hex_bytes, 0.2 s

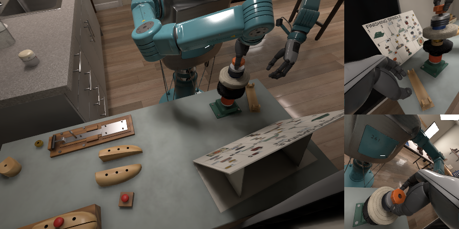R 210 396 525, 1 100 1, 40 -1 92, 28, tips 15 17 125, 15 76 125, 6 44 74. L 400 531 618, -46 89 0, 0 0 100, 33, tips 15 -23 124, 23 -71 125, 7 -71 125. Base. Camera 661, -4 80 60, 100 5 0

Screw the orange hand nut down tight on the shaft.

7FF7FD7FA806806625C5680181D8018007E1801800800800800800800800800800A67800800800800800800800800800800800800
